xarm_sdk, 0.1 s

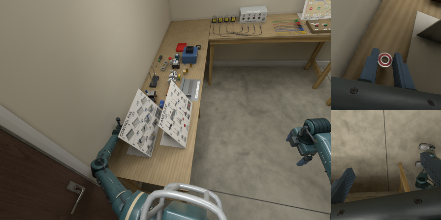R 537 -363 1113, 2 -3 -100, -95 -30 0, 110. L 585 665 870, 75 24 -62, 30 -95 0, 24. Base. Camera 51 -40 1912, 55 34 -76, 35 -92 -16
right.set_servo_cartesian([537.3, -363.0, 1112.5, -179.7, -2.2, -72.4])
right.set_gripper_position(850)
left.set_servo_cartesian([584.9, 665.1, 870.1, 179.8, -51.9, 17.9])
left.set_gripper_position(186)
base.move(0.0, 0.0, 0.0)

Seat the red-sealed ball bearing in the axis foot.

right.set_servo_cartesian([536.9, -363.0, 1112.4, -179.7, -2.2, -72.4])
left.set_servo_cartesian([565.9, 660.5, 884.2, 179.2, -51.3, 17.3])
left.set_gripper_position(4)
base.move(-0.1, -0.1, 0.0)
